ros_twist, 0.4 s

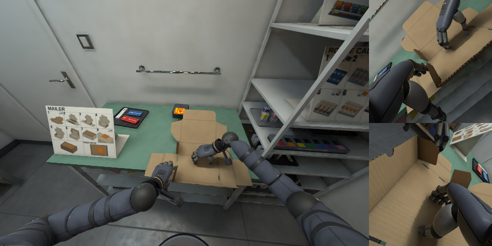R 503 -63 817, 0 0 -100, 0 100 0, 64, tips 15 7 124, 21 86 125, 4 85 125, -13 86 122, -28 88 109. L 379 99 861, 17 -3 -99, -97 18 -17, 96, tips 15 12 123, 21 -106 124, 4 -106 125, -12 -107 122, -28 -104 102. Base. Head 5 42. Camera 132 7 1441, 74 6 -67, 9 -100 0

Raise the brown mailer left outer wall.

right_twist: {linear: {x: 0.000, y: 0.000, z: 0.000}, angular: {x: 0.00, y: 0.00, z: 0.00}}
right_gripper: {position: 0.061}
right_thumb: {thumb_x: 0.000, thumb_y: 0.000, thumb_z: 0.000}
right_index: {index_x: 0.000, index_y: 0.000, index_z: 0.000}
right_middle: {middle_x: 0.000, middle_y: 0.000, middle_z: 0.000}
right_ring: {ring_x: 0.000, ring_y: 0.000, ring_z: 0.000}
right_little: {little_x: 0.000, little_y: 0.000, little_z: 0.000}
left_twist: {linear: {x: -0.038, y: 0.132, z: -0.040}, angular: {x: -0.18, y: -0.96, z: 0.01}}
left_gripper: {position: 0.096}
left_thumb: {thumb_x: 0.000, thumb_y: 0.000, thumb_z: 0.000}
left_index: {index_x: 0.000, index_y: 0.000, index_z: 0.000}
left_middle: {middle_x: 0.000, middle_y: 0.000, middle_z: 0.000}
left_ring: {ring_x: 0.000, ring_y: 0.000, ring_z: 0.000}
left_little: {little_x: 0.000, little_y: 0.000, little_z: 0.000}
cmd_vel: {linear: {x: 0.000, y: 0.000}, angular: {z: 0.000}}
head: {pan: 0.00, tilt: 0.00}
